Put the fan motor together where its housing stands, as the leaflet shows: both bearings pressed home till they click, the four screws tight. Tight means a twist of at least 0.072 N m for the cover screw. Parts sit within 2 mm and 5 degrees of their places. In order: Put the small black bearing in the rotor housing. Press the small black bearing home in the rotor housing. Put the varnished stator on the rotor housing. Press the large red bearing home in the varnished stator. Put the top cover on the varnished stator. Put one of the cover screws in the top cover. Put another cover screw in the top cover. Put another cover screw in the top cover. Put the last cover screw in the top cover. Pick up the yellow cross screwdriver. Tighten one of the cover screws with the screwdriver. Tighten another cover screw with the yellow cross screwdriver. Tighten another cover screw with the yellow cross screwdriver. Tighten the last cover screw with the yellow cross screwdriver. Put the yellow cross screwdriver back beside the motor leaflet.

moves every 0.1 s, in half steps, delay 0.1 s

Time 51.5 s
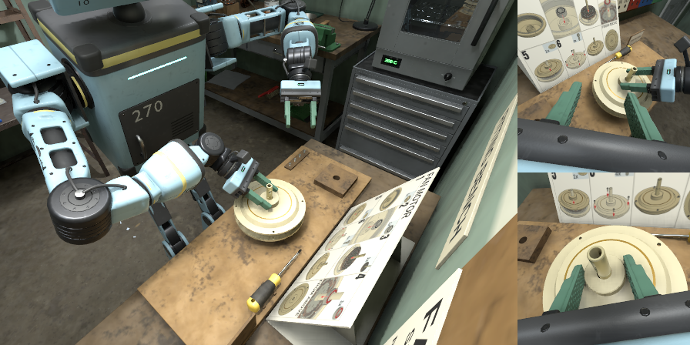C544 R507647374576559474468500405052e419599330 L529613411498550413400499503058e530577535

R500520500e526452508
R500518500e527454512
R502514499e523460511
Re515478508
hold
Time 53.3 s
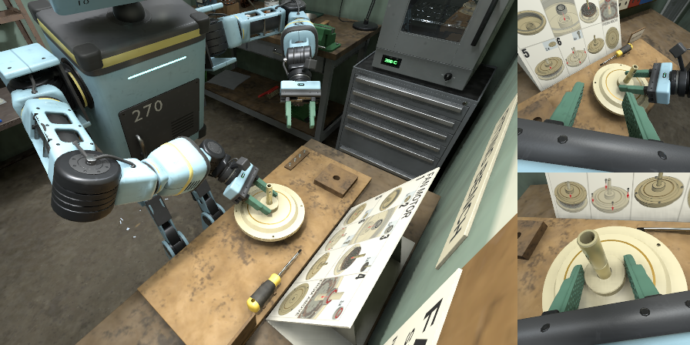C544 R507652374577558474467501406060e426586332 L529614412498553415400500502045e530577535

R477496506 L497562521538494502500
R454478506e483482486 L497576528549492501500
R436462499e469468477 L497582532554492502500
R430454473498500501500e445460462 L496584535556492503500
R432454443e421456453 L495584537556490503500
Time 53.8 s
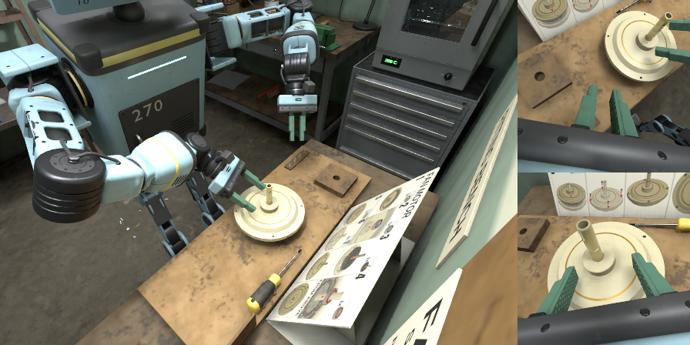C544 R496646374577558474468501405073e422583329 L528633419501582443400497495018e535575527

R438454423e400454451 L497582537558490502500
R442456417e388454457 L497580537556492503500e528488412
R443458416500502500500 L496570535552492502500
R443458416e368484471 L496562530545494501500
R443458416e357502481 L497548521529496502500
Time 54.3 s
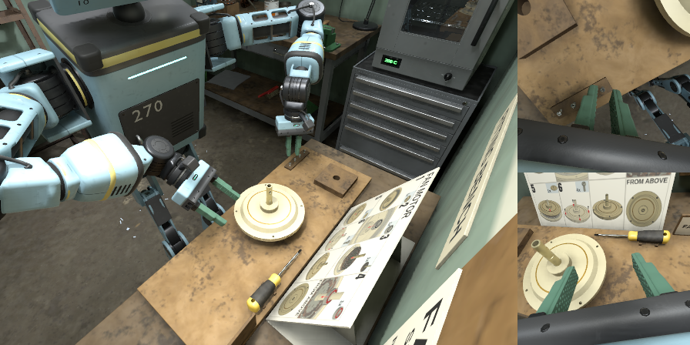C544 R480634354577558473467500406073e395571317 L527654428500599489401499486018e542573507

R443458416e359504495 L498532510515498500500
R443454416e367492509 L500514504
R444458418500502500500e376498518
R447462423e387508524
R453464432 L501498497
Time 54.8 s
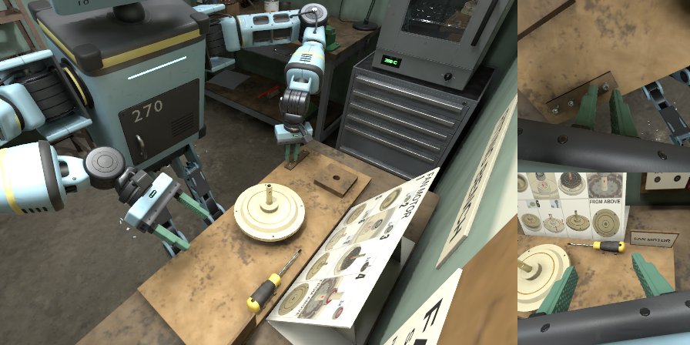C544 R465622331577557473466500406073e358571316 L527660430500600500401500485018e543574499

R466480450
R481484469
R493492485
R498498496
hold
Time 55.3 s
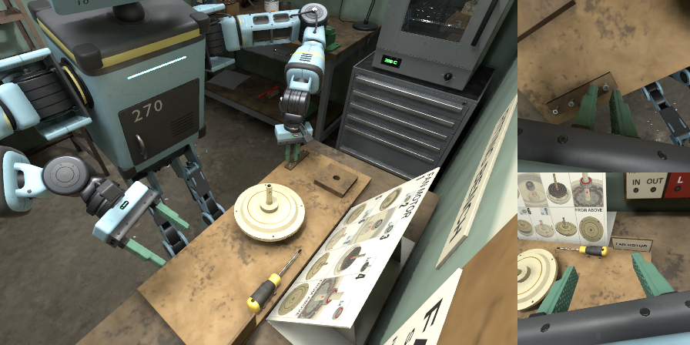C544 R459617322577557472466500406073e343572320 L527660430500600500401500485018e543574499

hold
L497510499
R500500500 L497520497501500502500
L497526499
L497524499
L498514501
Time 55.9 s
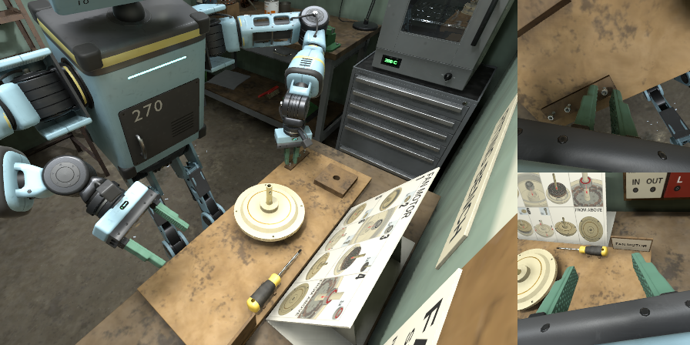C544 R459617322577557472466500406073e343572320 L526664430499600500401499485018e544576498

L500504500
hold
hold
L500500500500500500482
hold
hold
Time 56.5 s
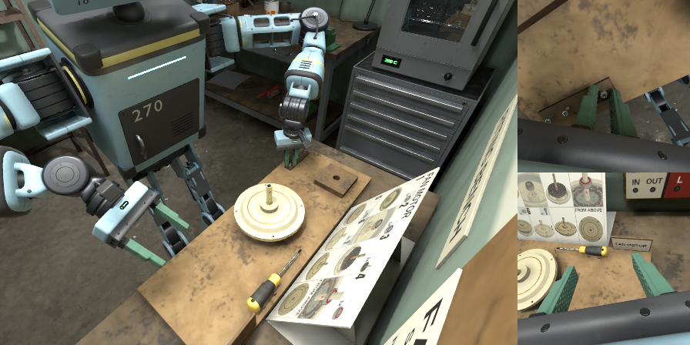C544 R459617322577557472466500406073e343572320 L526665430499600500401499485010e544577497

hold
L500494500
L500482500
L499462494
L497440484500498500500
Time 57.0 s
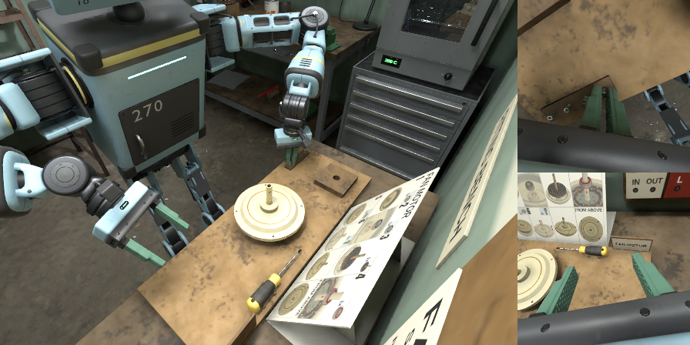C544 R459617322577557472466500406073e343572320 L526662430500600500401500485008e544576498

L495422476500496500500e498460490
L493410470500496500500
L490408460502494499500
L490412450502494499500
L488424435500494500500
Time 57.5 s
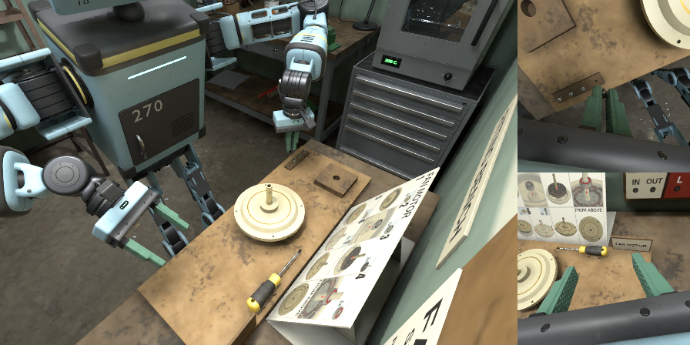C544 R459617322577557472466500406073e343572320 L524640421500600500402500481008e543567495

L484440422500494500500e491462427
L479462408500496500500
L479480402500496500500
L477494398500494500500
L479500397499494498500
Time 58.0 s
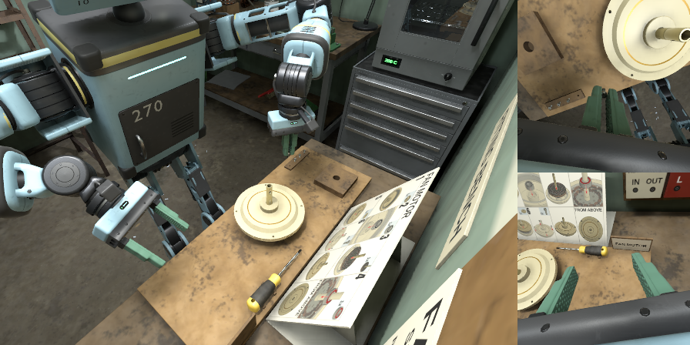C544 R459617322577557472466500406073e343572320 L519628398499600501403500476008e540559474

L477502398497496499500
L477502398497496499500e460504408
L479510397497494499500
L480522399499494498500
L480544410499496498500
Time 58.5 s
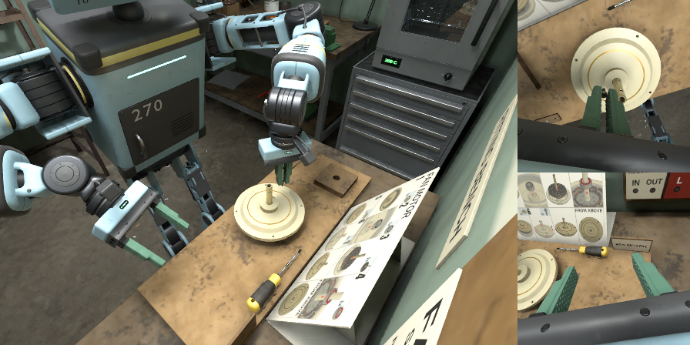C544 R459617322577557472466500406073e343572320 L513629371500600500404500471008e531561447

L484560422497496499500
L488572437497496499500
L491576451497496499500
L496566467499496498500
L500546485
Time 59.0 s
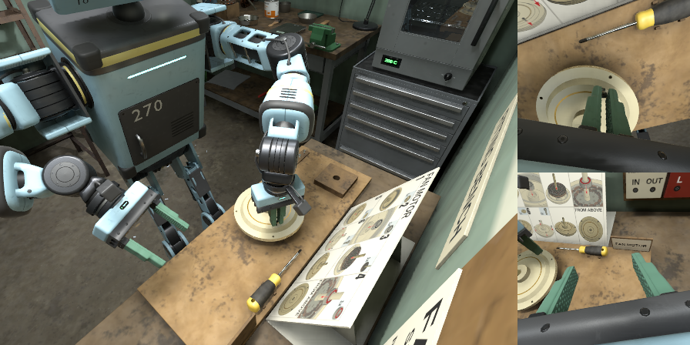C544 R459617322577557472466500406073e343572320 L509646353500600500406500467008e518573429

L501526497
hold
R500500500
L502500499
hold
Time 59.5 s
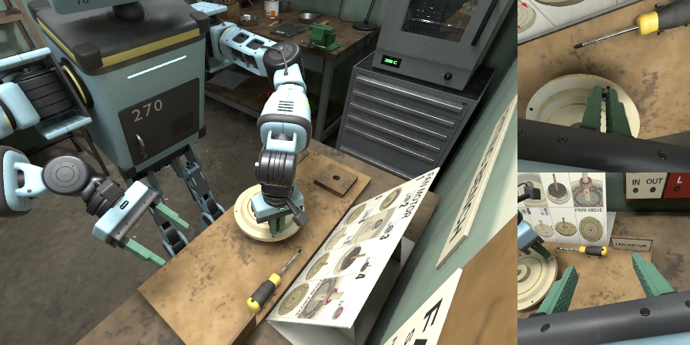C544 R459617322577557472466500406073e343572320 L509651352500600500406500467008e516578426

hold
L497500499
L495502498
L493504499
L493506499
L495508498
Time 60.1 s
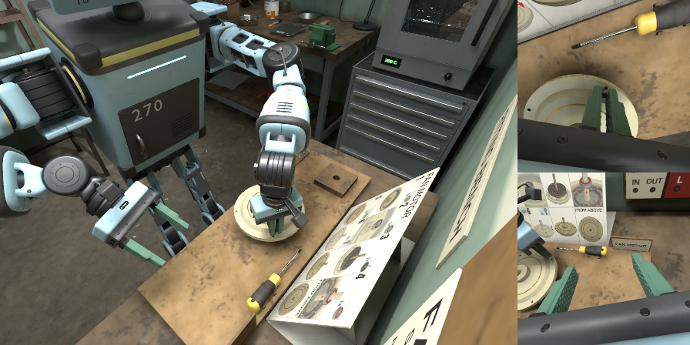C544 R459617322577557472466500406073e343572320 L508652351500600500406500467008e516578426

L497510499
L498510501
L500510500
L500510500
L500510500
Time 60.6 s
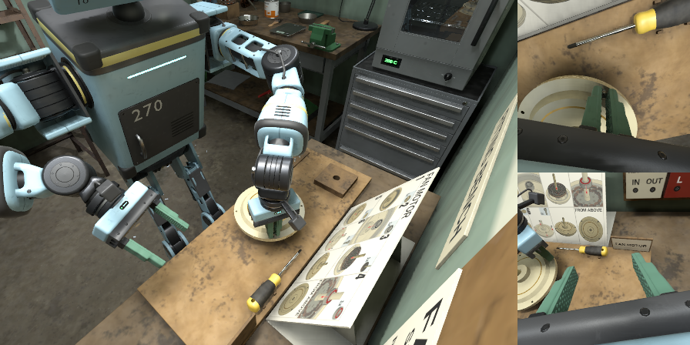C544 R459617322577557472466500406073e343572320 L508654351500600500406500467008e515579425

L500510500
L500510500
L500506500
L500500500
hold
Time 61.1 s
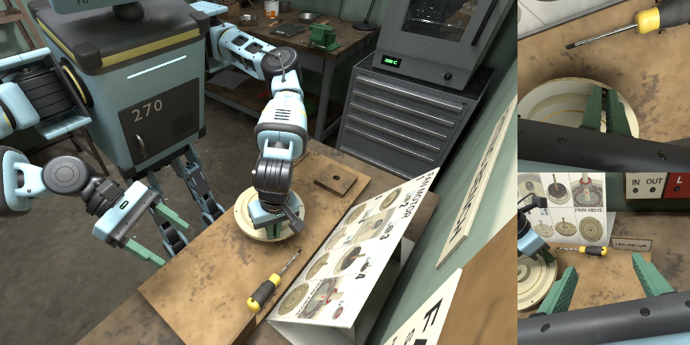C544 R459617322577557472466500406073e343572320 L508656351500600500406500467008e515581425

hold
hold
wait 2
L500500500500500500514
L500500500500500500510
hold
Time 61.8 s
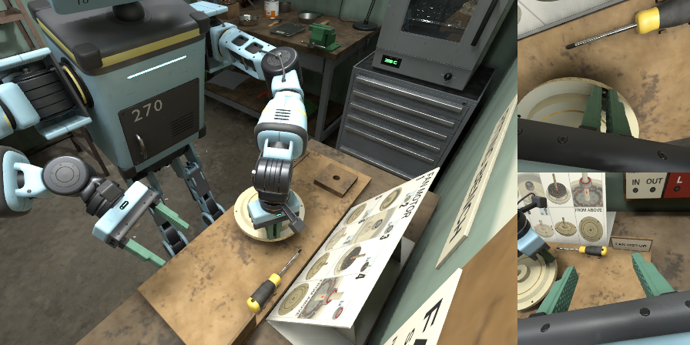C544 R459617322577557472466500406073e343572320 L508656351500600500406500467010e515581425

hold
L502496499
L500484500
L502466504500498500500
L507440519500494500500
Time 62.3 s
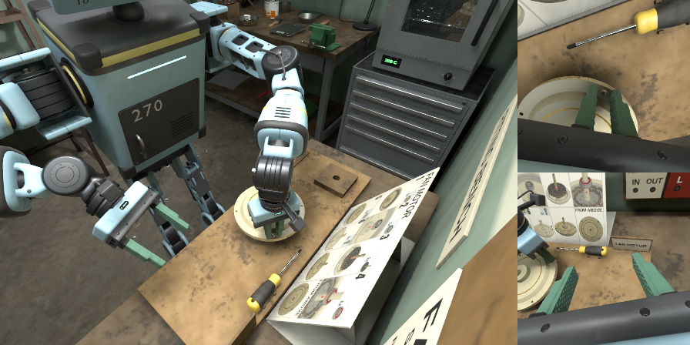C544 R459617322577557472466500406073e343572320 L508654351500600500406500467018e515580425

L510422535500490500500
L513410547500488500500
L517412560501486502500
L522426576501484502500
L527446591501482502500
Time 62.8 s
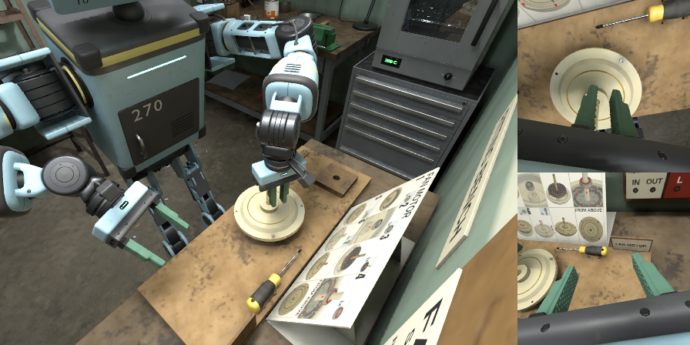C544 R459617322577557472466500406073e343572320 L511632363500600499410500457018e524566436

L530468603501482502500
L530486607503484501500
L531498609503486501500e539484599
L531500609501486502500e533486604
L532500611501484502500
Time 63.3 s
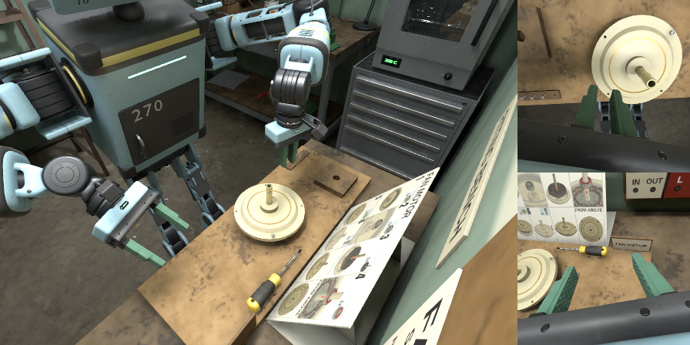C544 R459617322577557472466500406073e343572320 L519626391500600499417500444018e537558462

L531504609502484499500
L530516607503484501500
L529530601501484502500
L527552591501484502500
L521572578502484499500
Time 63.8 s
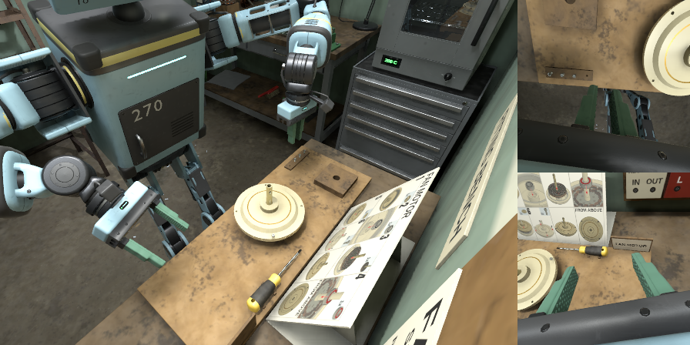C544 R459617322577557472466500406073e343572320 L527630419500600499427499432018e542560491

L517588560502484499500e501536550
L512596545500484500500e501536530
L511594537500486500500
L508584532500488500500
L505558520
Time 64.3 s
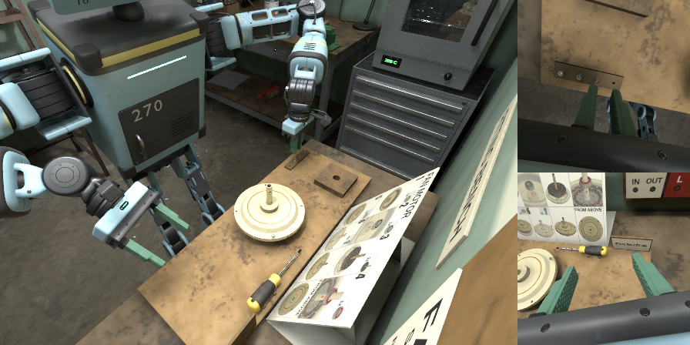C544 R459617322577557472466500406073e343572320 L530655434500600500437500422018e542571504

L502534508500498500500
L501514502
L500504500
hold
hold
L500508500
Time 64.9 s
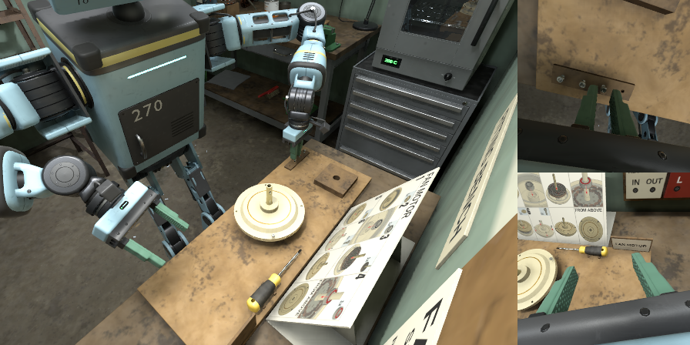C544 R459617322577557472466500406073e343572320 L531661435500600500438500421018e542575505

L500514500
L500518500
L500516500
L500510500
hold
